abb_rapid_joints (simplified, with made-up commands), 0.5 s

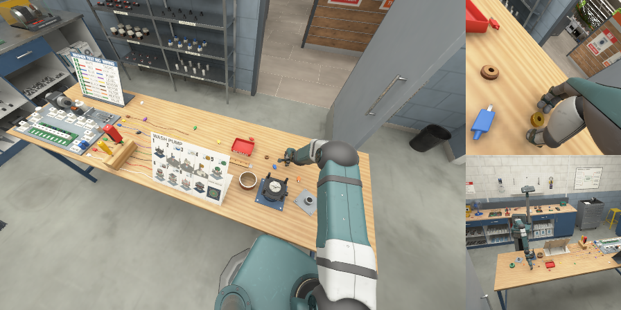R joints -23 73 79 -9 0, 648 270 15, 0 0 -100, 92 40 0, 41, tips 16 18 124, 24 74 125, 7 74 125. Torso joints 825. Base. Head 35 56. Camera -2 214 915, 46 32 -83, 57 -82 0
MoveAbsJ [-23.3,73.3,79.0,-9.2,-0.1], v10, fine, tool0;
g_MoveTo 40.9;
Set_thumb [15.6,18.3,124.3];
Set_index [23.8,74.4,125.1];
Set_middle [6.8,74.1,124.9];
Set_torso [825.3];
Set_base [0.0,0.0,0.0];
Set_head [35.1,56.0];

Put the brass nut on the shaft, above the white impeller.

MoveAbsJ [-23.2,73.3,79.0,-9.2,-0.1], v10, fine, tool0;
g_MoveTo 27.2;
Set_thumb [15.0,25.5,124.3];
Set_index [23.8,66.7,125.1];
Set_middle [6.8,66.6,124.9];
Set_base [-0.1,0.0,0.0];
Set_head [35.0,55.9];
